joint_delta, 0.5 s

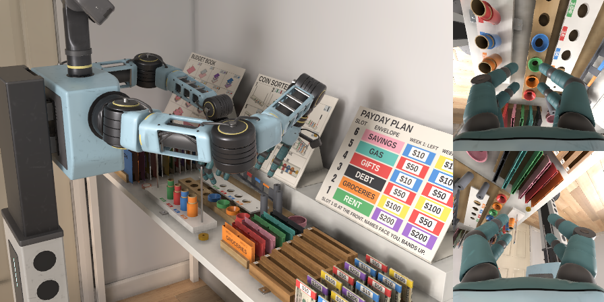R joints 84 64 -73 91 -67 106 -7, 438 -293 251, -27 32 -91, -77 -64 0, 60, tips 19 -38 131, 19 38 131, -19 38 131, -19 -38 131. L joints 93 8 -103 87 -88 81 87, 438 -24 124, 1 7 -100, 99 14 2, 30, tips 19 23 131, 19 -23 131, -19 -23 131, -19 24 131. Torso joints 712. Base. Camera -395 -1441 788, 49 80 -34, 85 -52 0

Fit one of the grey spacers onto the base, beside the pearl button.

R500500500500501500500501t500499500i500500500m500500500r500499500 L406414571255488315408499i500500500m500500500r500500500 B500500500
